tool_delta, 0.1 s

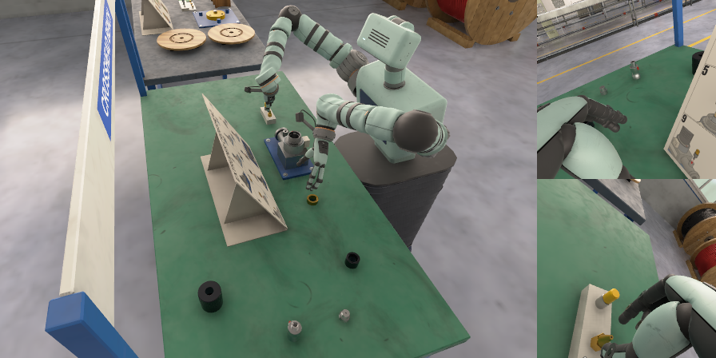R 13 778 1186, 0 100 0, 21 0 98, 15, tips 13 20 104, 13 59 105, 5 37 63. L 115 693 700, -46 88 -10, -25 -2 97, 81, tips 12 10 103, 18 -89 104, 3 -89 105. Base. Camera 849, 1 71 70, 100 -1 0

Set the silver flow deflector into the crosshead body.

R500500500500500500503t500498500i500502500m500500500 L513438508499507504500t500499500i500500500m500500500 B500500500
